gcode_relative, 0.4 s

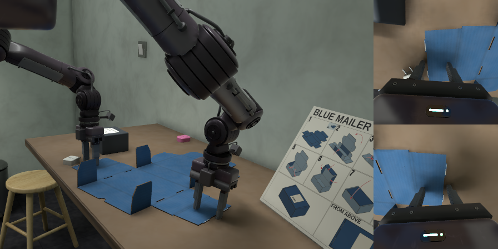R 444 -234 16, -6 9 -99, 11 -99 -10, 56. L 444 270 16, -5 -9 -99, -10 -99 9, 55. Base. Camera -223 -714 427, 74 63 -23, 65 -76 4

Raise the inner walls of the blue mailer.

T1 G91 G1 X-3.1 Y12.5 Z1.1 A0.0 B0.0 C0.0 S56.0
T2 G91 G1 X-2.5 Y-12.2 Z0.5 A-0.2 B0.3 C-0.1 S55.7
